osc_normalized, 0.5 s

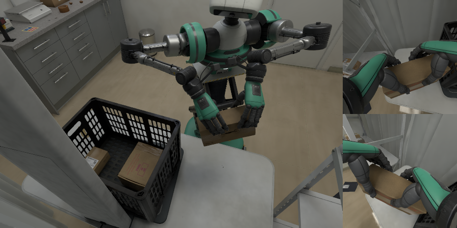R 488 -237 355, 7 52 -85, 99 -11 1, 69, tips 16 4 124, 21 89 125, 4 88 125, -13 87 122, -28 95 107. L 498 -180 374, -5 -32 -94, -99 16 0, 80, tips 14 2 126, 20 -95 127, 4 -91 127, -13 -93 122, -29 -104 103. Camera 918 -520 934, -66 14 -73, 26 96 -6

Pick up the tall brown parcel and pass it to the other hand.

[-0.002, -0.015, 0.011, -0.003, 0.003, -0.027, -0.13, 0.000, 0.000, 0.000, 0.000, 0.000, 0.000, 0.000, 0.000, 0.000, 0.000, 0.000, 0.000, 0.000, 0.000, 0.000, 0.012, 0.217, 0.266, 0.000, 0.000, 0.000, -1.00, 0.008, 0.043, -0.014, 0.007, -0.057, -0.011, 0.000, -0.078, -0.006, 0.000, -0.067, 0.000, 0.000, 0.000, 0.000]
